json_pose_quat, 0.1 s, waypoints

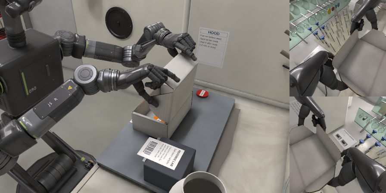R 665 -7 1141, 81 16 -57, 42 51 75, 55, tips 19 -1 124, 15 95 126, 6 44 74, -10 40 66, -21 39 60. L 671 190 1142, 80 -22 -56, -38 54 -75, 55, tips 19 1 124, 15 -94 125, 6 -43 75, -10 -40 66, -21 -39 59. Base. Camera 879 -537 1542, -38 71 -59, 89 46 -1
{"right": {"position": [0.665, -0.007, 1.141], "rotation": [0.365, 0.401, 0.790, 0.287], "gripper": 0.055, "thumb": [0.019, -0.001, 0.124], "index": [0.015, 0.095, 0.126], "middle": [0.006, 0.044, 0.074], "ring": [-0.010, 0.040, 0.066], "little": [-0.021, 0.039, 0.060]}, "left": {"position": [0.671, 0.190, 1.142], "rotation": [0.357, -0.374, 0.801, -0.303], "gripper": 0.055, "thumb": [0.019, 0.001, 0.124], "index": [0.015, -0.094, 0.125], "middle": [0.006, -0.043, 0.075], "ring": [-0.010, -0.040, 0.066], "little": [-0.021, -0.039, 0.059]}, "base": [0.000, 0.000, 0.000]}

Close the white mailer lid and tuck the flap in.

{"right": {"position": [0.660, 0.014, 1.139], "rotation": [0.378, 0.369, 0.816, 0.235], "gripper": 0.054, "thumb": [0.019, 0.001, 0.125], "ring": [-0.010, 0.041, 0.064]}, "left": {"position": [0.665, 0.170, 1.140], "rotation": [0.372, -0.341, 0.826, -0.252], "gripper": 0.053, "thumb": [0.019, -0.002, 0.125], "little": [-0.021, -0.040, 0.059]}}
